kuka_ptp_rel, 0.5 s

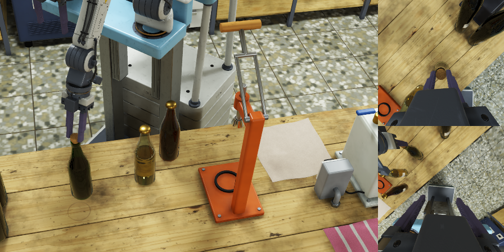R joints -36 8 101 0 71 36, 577 33 463, 0 0 -100, 0 -100 0, 80. L joints 6 31 112 0 21 1, 749 234 261, 28 3 -96, 11 -99 0, 26. Torso joints 864. Camera 1538 1015 1414, -62 -33 -71, -52 85 6

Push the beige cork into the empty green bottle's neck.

L: PTP_REL {A1 -0.20, A2 0.88, A3 -0.45, A4 -1.03, A5 -0.03, A6 1.08}
L: GRIP(0.0)
